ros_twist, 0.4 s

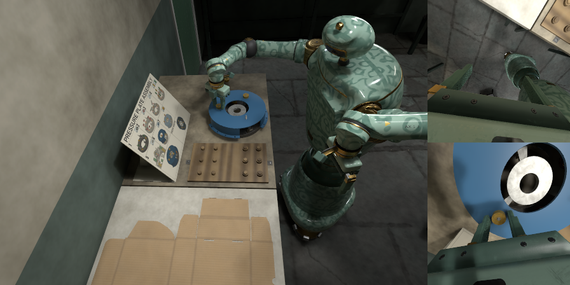R 568 -182 86, 0 -1 -100, -69 72 -1, 38. L 285 378 220, 0 0 -100, 0 -100 0, 110. Base. Camera 661 785 925, -3 -66 -75, -99 14 -8

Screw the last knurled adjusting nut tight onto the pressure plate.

right_twist: {linear: {x: -0.015, y: -0.045, z: 0.066}, angular: {x: 0.00, y: 0.00, z: 0.21}}
right_gripper: {position: 0.046}
left_twist: {linear: {x: 0.000, y: 0.000, z: 0.000}, angular: {x: 0.00, y: 0.00, z: 0.00}}
left_gripper: {position: 0.110}
cmd_vel: {linear: {x: 0.000, y: 0.000}, angular: {z: 0.000}}
